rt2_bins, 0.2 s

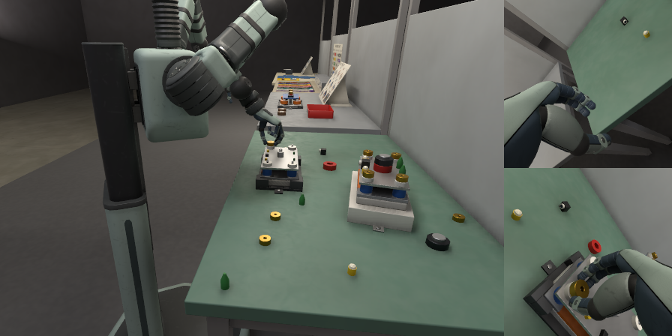R 359 10 941, 0 0 -100, 92 -40 0, 21, tips 12 23 104, 20 57 106, 5 57 106, -8 35 48. L 373 390 1015, 0 -1 -100, -94 34 -1, 37, tips 12 -15 105, 20 -64 105, 5 -64 105, -8 -34 55. Base. Camera -75 -910 1248, 35 86 -37, 93 -37 1

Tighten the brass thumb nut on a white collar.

0 129 127 128 128 128 154 188 128 128 128 128 129 128 128 128 128 128 128 128 128 128 128 128 128 128 137 128 128 128 128 128 128 128 128 128 128 128 128 128 128 128
